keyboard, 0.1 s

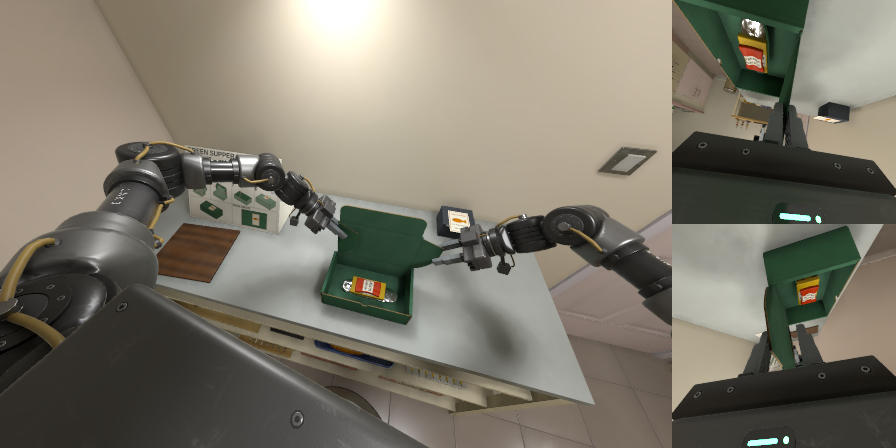R 287 528 363, -72 67 20, -28 -1 -96, 34. L 22 535 449, 71 67 -22, 28 2 96, 6. Base. Camera 1575, 0 74 67, 100 0 0

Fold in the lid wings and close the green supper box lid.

R> a8 s11 x1 L> x4
